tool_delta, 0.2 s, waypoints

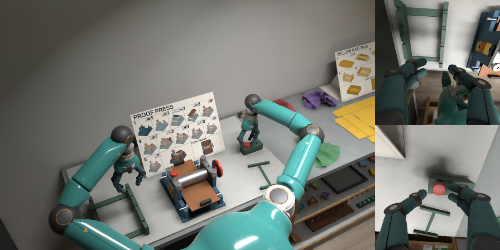R 286 1098 1238, 0 100 0, 81 0 58, 42, tips 0 -30 146, 12 29 147, -12 29 147. L -215 956 838, 0 100 -1, 90 0 44, 42, tips 0 30 145, 12 -29 147, -12 -29 147. Base. Camera 1177, 0 63 78, 100 0 0

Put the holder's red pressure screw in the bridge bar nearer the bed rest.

R500501516500500500500t500500500i500500500m500500500 L499500500i500500500m500500500 B500500500
